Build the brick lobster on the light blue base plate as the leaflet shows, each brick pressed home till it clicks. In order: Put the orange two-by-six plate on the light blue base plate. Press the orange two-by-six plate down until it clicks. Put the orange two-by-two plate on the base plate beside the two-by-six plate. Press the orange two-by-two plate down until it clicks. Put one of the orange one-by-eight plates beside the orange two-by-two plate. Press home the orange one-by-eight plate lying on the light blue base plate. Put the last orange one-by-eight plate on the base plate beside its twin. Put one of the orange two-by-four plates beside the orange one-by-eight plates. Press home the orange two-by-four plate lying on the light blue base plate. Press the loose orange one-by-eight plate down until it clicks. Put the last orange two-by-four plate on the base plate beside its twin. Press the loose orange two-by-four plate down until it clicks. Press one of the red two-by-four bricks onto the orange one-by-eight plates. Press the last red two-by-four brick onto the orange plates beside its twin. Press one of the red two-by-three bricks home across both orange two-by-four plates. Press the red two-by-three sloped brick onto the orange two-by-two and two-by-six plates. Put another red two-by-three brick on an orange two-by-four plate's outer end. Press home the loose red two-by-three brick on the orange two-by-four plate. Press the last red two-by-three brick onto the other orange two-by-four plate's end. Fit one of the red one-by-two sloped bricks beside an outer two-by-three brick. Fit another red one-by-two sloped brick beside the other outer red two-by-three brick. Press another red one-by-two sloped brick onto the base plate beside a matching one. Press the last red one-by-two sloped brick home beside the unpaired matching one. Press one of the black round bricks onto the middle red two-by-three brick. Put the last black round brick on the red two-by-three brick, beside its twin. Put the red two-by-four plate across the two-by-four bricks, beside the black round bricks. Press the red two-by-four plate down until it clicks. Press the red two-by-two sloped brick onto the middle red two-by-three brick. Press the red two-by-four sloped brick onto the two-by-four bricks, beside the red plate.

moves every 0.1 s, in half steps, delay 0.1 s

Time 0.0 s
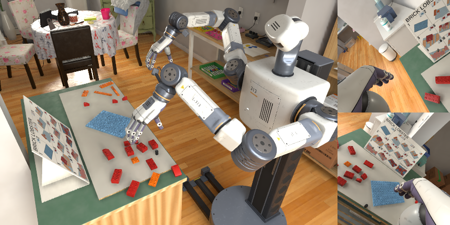C535 R484636540500600500412500452096t515488623i521606624m504606625r487607622l472604602e573599598 L475640418500600500588500548096t515512623i521394624m504394625r487393622l472396602e554626379

hold
B500497500
B500490500
B500479500
B500468500
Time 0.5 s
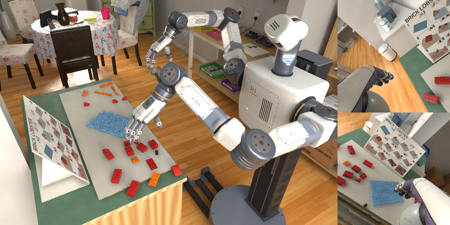C535 R483635541500600500412500452096t515488623i521606624m504606625r487607622l472604602e572599599 L474640419500600500588500548096t515512623i521394624m504394625r487393622l472396602e553626381

B501458500
B501450500
B500444500
B500438500
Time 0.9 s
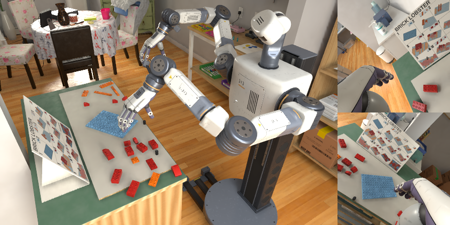C535 R474636558500600500412500452096t515488623i521606624m504606625r487607622l472604602e564599614 L464640436500600500588500548096t515512623i521394624m504394625r487393622l472396602e545626395

B501434500
B501432500
B500431500
B500433500
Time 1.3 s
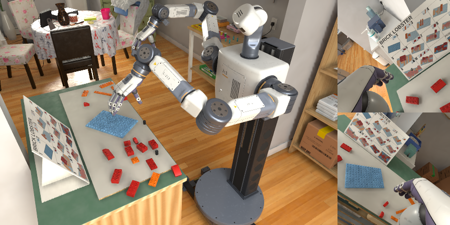C535 R460636583500600500412500452096t515488623i521606624m504606625r487607622l472604602e550599638 L450640461500600500588500548096t515512623i521394624m504394625r487393622l472396602e532626420

B501435500
B501440500
B500445500
B500452500
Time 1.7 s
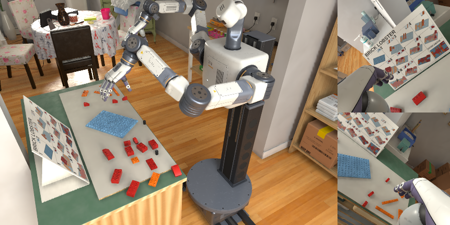C535 R447636607500600500412500452096t515488623i521606624m504606625r487607622l472604602e537599662 L437640485500600500588500548096t515512623i521394624m504394625r487393622l472396602e518626444

B501461500
B500470500
B500481500
hold
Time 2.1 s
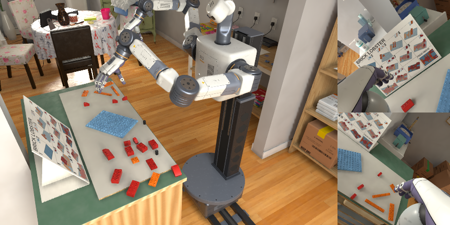C535 R439636622500600500412500452096t515488623i521606624m504606625r487607622l472604602e528599678 L429640500500600500588500548096t515512623i521394624m504394625r487393622l472396602e510626460

hold
hold
hold
hold
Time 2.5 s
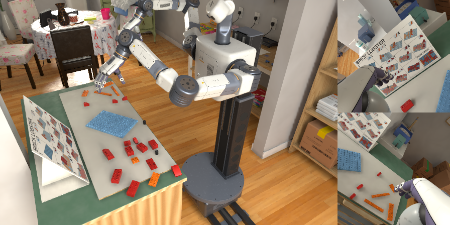C535 R439635621500600500412500452096t515488623i521606624m504606625r487607622l472604602e527599679 L430640499500600500588500548096t515512623i521394624m504394625r487393622l472396602e509626461

hold
hold
hold
hold
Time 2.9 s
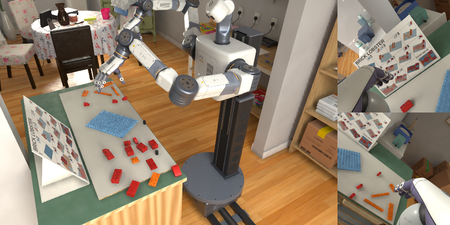C535 R439636622500600500412500452096t515488623i521606624m504606625r487607622l472604602e527599679 L429640500500600500588500548096t515512623i521394624m504394625r487393622l472396602e509626461

hold
hold
Ri499500500m500496500
Ri497500500m500476497r500484501l500495502
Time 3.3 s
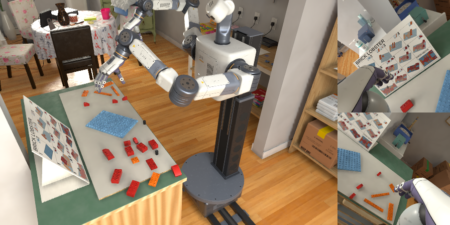C535 R439636622500600500412500452096t515488623i521606624m504606625r487607622l472604602e527599679 L429640500500600500588500548096t515512623i521394624m504394625r487393622l472396602e509626461

Ri496500500m501450480r500456492l502471507
Ri496500500m502446456r502439465l506443491
Ri497500500m502468458r503455448l507443463
Rm501489476l504470455
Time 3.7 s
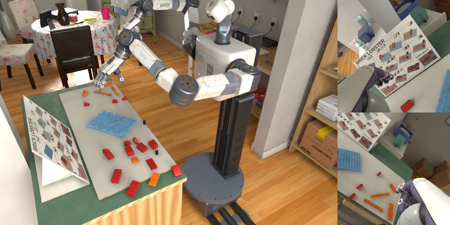C535 R439636622500600500412500452074t515488623i517605624m505548592r489548599l476555602e527599679 L429640500500600500588500548096t515512623i521394624m504394625r487393622l472396602e509626461

Rm500498493l500494469
Rm500499495l500500491
Rr500500496l501500496
R498502501
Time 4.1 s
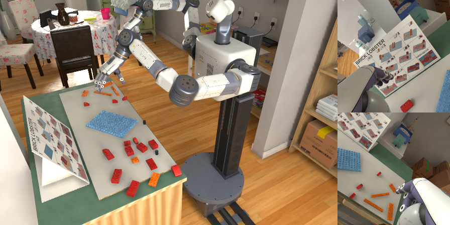C535 R439636622500600500412500452071t515488623i515604624m506544576r490540570l478538562e527599679 L429640500500600500588500548096t515512623i521394624m504394625r487393622l472396602e509626461

R491504505498502501500r500500498e493508504
R480508510496506499500r500500499e483518507
R467516515493510498500e472530512
R455524518493514496500e460538513
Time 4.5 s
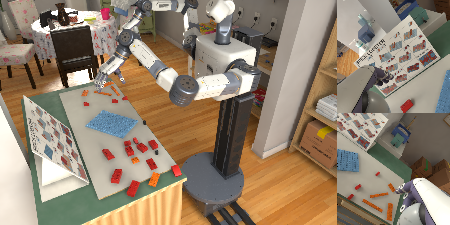C535 R436637623500600498411499455071t515488623i515604624m506543575r490540567l479539560e526601680 L430640499500600500588500548096t515512623i521394624m504394625r487393622l472396602e509626461

R445532519491518496500e449546512
R434542518491520496500e443556511
R427552513490522494500e431562506
R419562507492524492500e423566500
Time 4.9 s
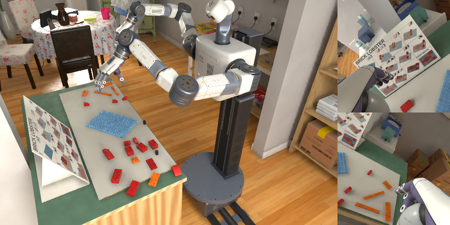C535 R422646627503599489405500469071t515488623i515604624m506543575r490540566l479539560e512614683 L429640500500600500588500548096t515512623i521394624m504394625r487393622l472396602e509626461

R415570500494524491500e414570490
R410578489495526491500e410570481
R409580477500526492500e407568471
R412580466502526493500
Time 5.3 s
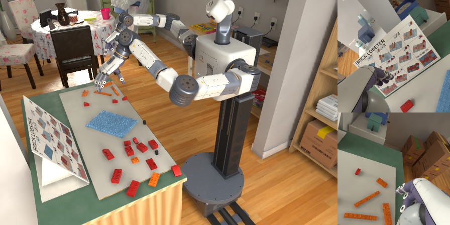C535 R406660626508598484401505485071t515488623i515604624m506543575r490540566l479539560e498625681 L429640500500600500588500548096t515512623i521394624m504394625r487393622l472396602e509626461

R415578453505524495500
R421572445507522496500e410550443
R425564437510522499500e416540436
R433550435513520503500e426528433
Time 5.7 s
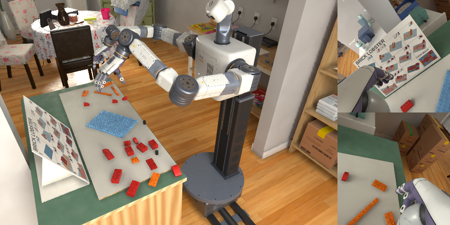C535 R388676616510599486401510502071t515488623i515604624m506543575r490540566l479539560e478638671 L429640500500600500588500548096t515512623i521394624m504394625r487393622l472396602e509626461

R443542435514516505500e437524434
R450532437512514507500e443516435
R458522443511512510500e453512440
R464514450511510510500e463508448
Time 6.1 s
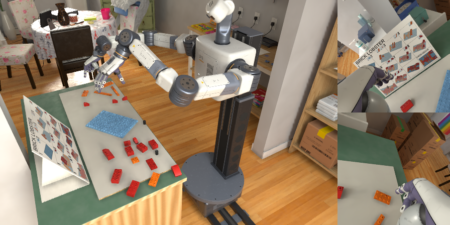C535 R375684603506600494401506514071t515488623i515604624m506543575r490540566l479539560e463643657 L429640500500600500588500548096t515512623i521394624m504394625r487393622l472396602e509626461

R473510460508508508500
R482504470505506505500
R489502482503504503500
R496500493
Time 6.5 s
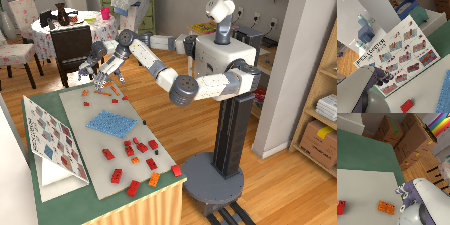C535 R370686595501600499402501520071t515488623i515604624m506543575r490540566l479539560e456644647 L429640499500600500588500548096t515512623i521394624m504394625r487393622l472396602e509626461

hold
hold
R501508504t500509501i500491501 L508516490e508502485
R503516510500504500500t500512501i500488501 L518534474500502500500e523502463
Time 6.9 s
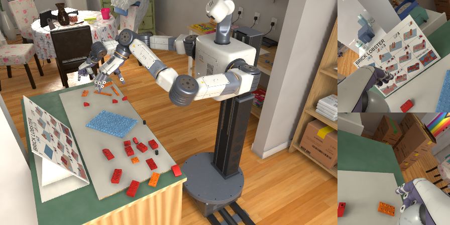C535 R370686595500600500402500520070t515488623i515603624m506543575r490540566l479539560e456644646 L429640500500600500588500548096t515512623i521394624m504394625r487393622l472396602e509626461

R508522523502512499500t500513500i500489500 L537544446500504500500e544516434
R514524536502520499500t500510496i500495497 L555544421500506500500
R519526549500526500500t500511490i500492488 L568544405502506499500
R522526560501530502500t500512484i500489483 L571538400502506499500
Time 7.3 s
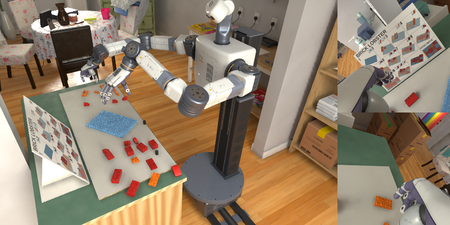C535 R372691600500600500405500530046t515505622i515589624m506543575r490540566l479539560e457646648 L438650487500600500589500545096t515512623i521394624m504394625r487393622l472396602e517629448

R523526568500534500500t501510487i501490486 L572536400500506500500
R523526570500534500500t499506497i500496499m500500499r500501499l500500499 L572532400499506498500e603530429
R523526568500532500500t500503497i500498498 L572532400499506498500
R524528568500532500500t500504500i501495498m500500499 L574532397500506500500
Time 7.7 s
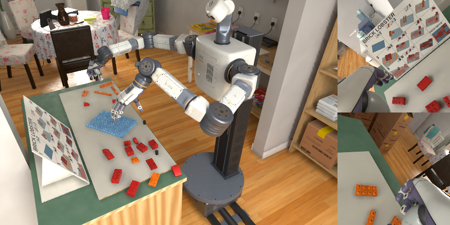C535 R377696615499600500415500553028t515517609i516577611m506543574r490540566l479539559e462646655 L453657465500600500591500541096t515512623i521394624m504394625r487393622l472396602e537638431

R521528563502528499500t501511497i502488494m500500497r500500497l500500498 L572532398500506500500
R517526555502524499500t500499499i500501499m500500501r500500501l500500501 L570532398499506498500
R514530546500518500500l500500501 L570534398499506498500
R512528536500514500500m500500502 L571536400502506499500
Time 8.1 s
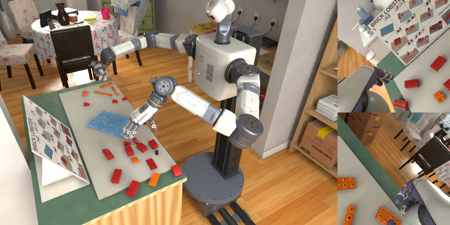C535 R381702627499600500427499568021t516522607i517572607m506543573r490540565l479539559e466645660 L469664443500600500593500537096t515512623i521394624m504394625r487393622l472396602e561643421

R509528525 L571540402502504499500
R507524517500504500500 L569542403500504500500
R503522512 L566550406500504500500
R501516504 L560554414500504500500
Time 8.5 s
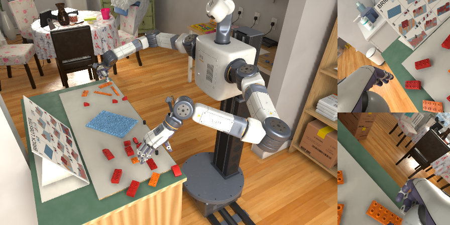C535 R383708633499600500431499572027t516518607i516576608m506543574r490540566l479539560e468646662 L483673421500600500594500533096t515512623i521394624m504394625r487393622l472396602e584645419

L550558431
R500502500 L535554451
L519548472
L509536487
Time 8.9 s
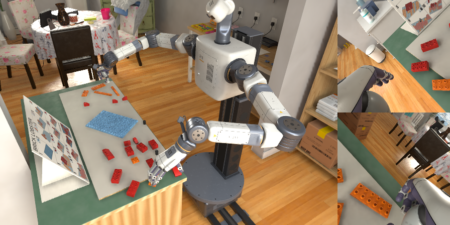C535 R383709633499600500431499572027t516518607i516576608m506543574r490540566l479539560e468646662 L493685408500600500595500532096t515512623i521394624m504394625r487393622l472396602e597645420

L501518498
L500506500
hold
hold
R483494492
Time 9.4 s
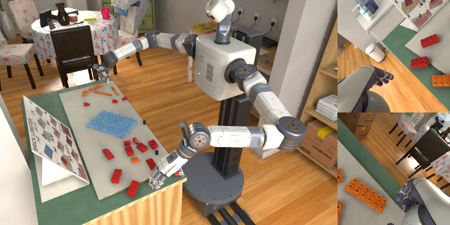C535 R383710633499600500431499572027t516518607i516576608m506543574r490540566l479539560e468646662 L493688407500600500595500532096t515512623i521394624m504394625r487393622l472396602e599645421

R467490484
R450494476e461508457
R443504472499502498500
R453512478
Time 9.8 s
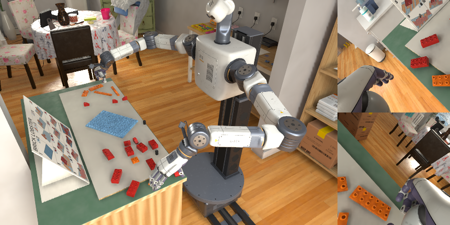C535 R377708630500600500431500572027t516518607i516576608m506543574r490540566l479539560e464648657 L493688407500600500595500532096t515512623i521394624m504394625r487393622l472396602e599646421

R474518488
R491512496
hold
hold
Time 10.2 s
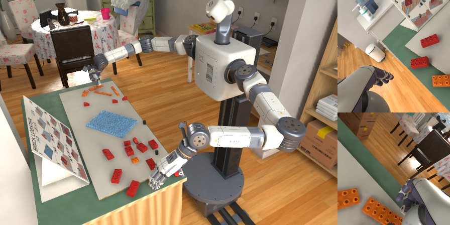C535 R370711627501600500432501573027t516518607i516576608m506543574r490540566l479539560e459650650 L493688407500600500595500532096t515512623i521394624m504394625r487393622l472396602e599646421

hold
R498518499
R498536499501500502500
R499542498
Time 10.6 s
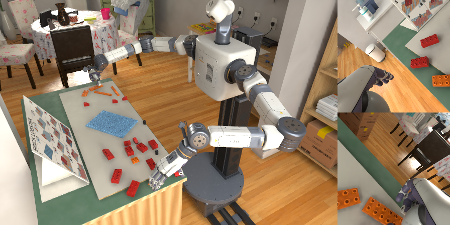C535 R370712627500600500431500573027t516518607i516576608m506543574r490540566l479539560e459650650 L493688407500600500595500532096t515512623i521394624m504394625r487393622l472396602e599646421

R500534500
R500520500
hold
hold
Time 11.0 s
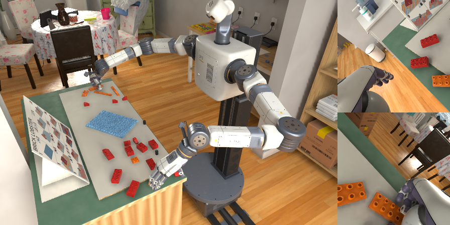C535 R370719627499600500432499573027t516518607i516576607m506543574r490540566l479539560e459653648 L493688407500600500595500532096t515512623i521394624m504394625r487393622l472396602e599646421

hold
Rt501500500
Rt501505500i500495501
hold
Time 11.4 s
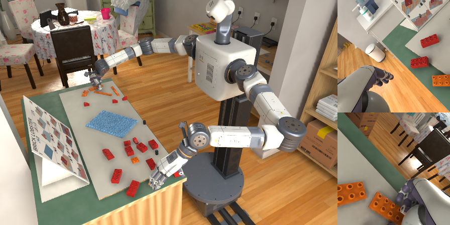C535 R370719627499600500432499573027t516518607i516576607m506543574r490540566l479539560e459653648 L493688407500600500595500532096t515512623i521394624m504394625r487393622l472396602e599646421

Ri501495500
Rt500502500i501495500
Ri501495500
Rt500499500i500495500
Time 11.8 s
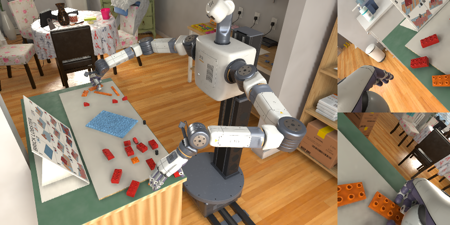C535 R370719627499600500432499573019t517523607i517571608m506543574r490540566l479539560e459653648 L493688407500600500595500532096t515512623i521394624m504394625r487393622l472396602e599646421

Rt499496500i500495500
Rt500496500i501495500
Ri501495500
Ri500495500
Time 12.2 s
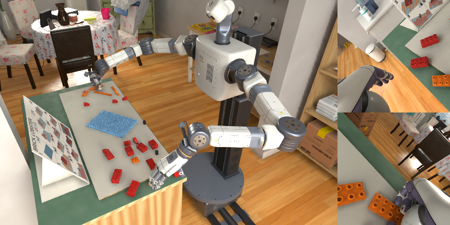C535 R370719627499600500432499573020t516520606i518566607m506543574r490540566l479539560e459653648 L493688407500600500595500532096t515512623i521394624m504394625r487393622l472396602e599646421

Ri499500500
Rt500503499i500499499m500500499r500500499
Rt500505499i500497498m500500497r500500497l500501498
Rt500506499i501495498l501500497
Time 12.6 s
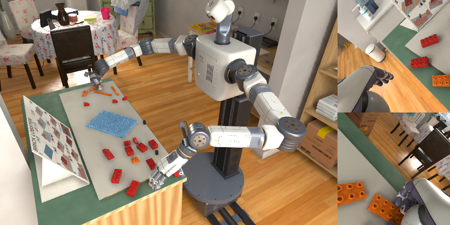C535 R370719627500600500432500573018t516521606i518564607m506543574r490540566l479539559e459653648 L493688407500600500595500532096t515512623i521394624m504394625r487393622l472396602e599646421

R500494500m500500497r500500497l501501497
R499478502i501494498m500500497r500500497l501501497
R499464502i501493497m500500497r500500497
R500462500m500500497r500500497l500500498
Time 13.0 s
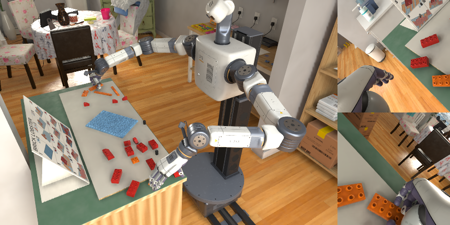C535 R370716627500600500432500573016t517523607i518565608m506543569r490541562l479540555e459653649 L493688407500600500595500532096t515512623i521394624m504394625r487393622l472396602e599646421

R502470499
Rm500500497r500500497l500500498
hold
Rm500500497r499501498l500501498 L500500500
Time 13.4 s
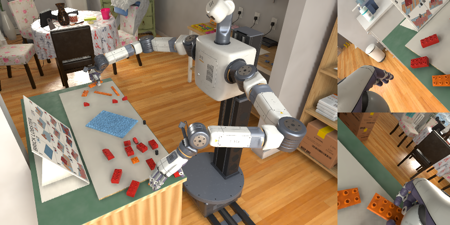C535 R370711627500600500432499573016t517523607i517565608m506544566r491540558l479540553e459651650 L493688407500600500595500532096t515512623i521394624m504394625r487393622l472396602e599646421

hold
R502494493500498500500
R504484478500496500500m500501499r500501499l500501499
R510478454498494501500
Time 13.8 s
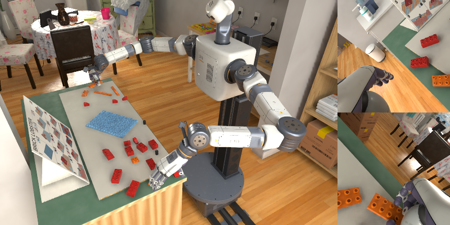C535 R370711626500600500431500572016t517523607i517565608m506544564r490541557l478541552e459651650 L493688407500600500595500532096t515512623i521394624m504394625r487393622l472396602e599646421

R520478420498490501500
R528482395499484502500r500501499e487496481
R531488384497482503500
R532492380496482501500
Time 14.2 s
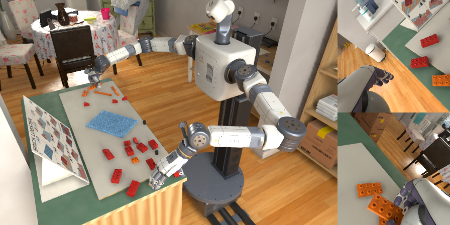C535 R374706608498600499425499566017t517523607i517565608m506544563r490542556l478542551e458650648 L493688407500600500595500532096t515512623i521394624m504394625r487393622l472396602e599646421

R532496380496484499500
R530500382496484501500
R530502382496484501500e477510444
R531504378496482501500e478510440
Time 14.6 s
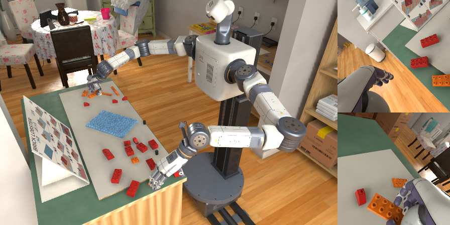C535 R381706582497600496417500556017t517523607i517565608m506544563r490543556l478542551e453653639 L493688407500600500595500532096t515512623i521394624m504394625r487393622l472396602e599646421

R530504380496484501500e477510432
R530508382496486501500e481512430
R529512385496486501500
R527518400498488501500
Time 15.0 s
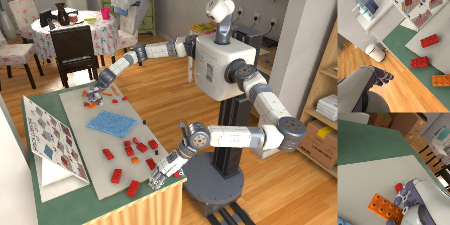C535 R387707556497600493411501546017t517523607i517565608m506544563r490543556l478542551e448655625 L493688407500600500595500532096t515512623i521394624m504394625r487393622l472396602e599646421

R523522415498492501500
R517524440498496501500
R508524469
R503520489
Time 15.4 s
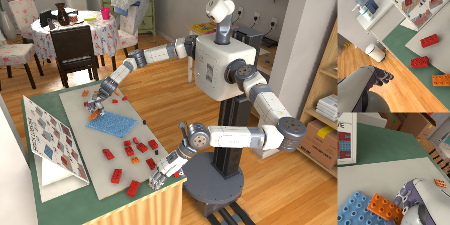C535 R391712540497600492409501541017t517523607i517565608m506544563r490543556l478542551e447659612 L493688407500600500595500532096t515512623i521394624m504394625r487393622l472396602e599646421

R501512496t498502498
hold
hold
hold
